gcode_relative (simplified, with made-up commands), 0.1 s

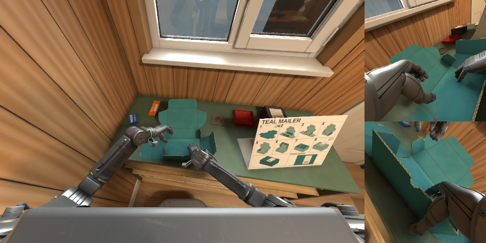R 392 -53 16, -2 -1 -100, 98 22 -2, 81, tips 13 -6 103, 18 89 104, 3 91 105, -11 90 103, -24 88 86. L 459 73 113, -4 -39 -92, -88 45 -16, 39, tips 13 -13 105, 18 -65 106, 3 -65 105, -10 -66 102, -23 -67 92. Base. Head 0 54. Camera 120 0 720, 59 0 -81, 0 -100 0

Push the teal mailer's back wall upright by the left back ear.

T1 G91 G1 X0.0 Y0.0 Z0.0 A0.0 B0.0 C0.0 S68.6
T2 G91 G1 X6.2 Y2.0 Z-0.7 A-4.0 B0.7 C0.0 S39.2
